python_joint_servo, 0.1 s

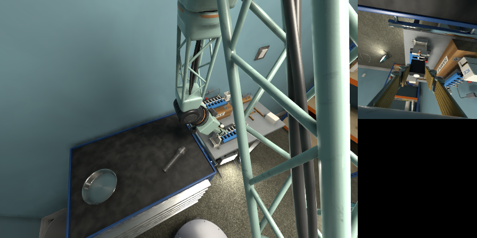R joints -58 38 135 -89 40 -11, 519 364 193, 59 -27 -76, 42 91 0, 53. Torso joints 246. Camera 38 259 819, 48 40 -78, 64 -77 0
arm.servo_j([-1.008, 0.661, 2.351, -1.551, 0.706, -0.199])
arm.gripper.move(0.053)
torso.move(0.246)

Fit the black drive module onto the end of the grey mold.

arm.servo_j([-1.042, 0.715, 2.347, -1.565, 0.697, -0.126])
arm.gripper.move(0.036)
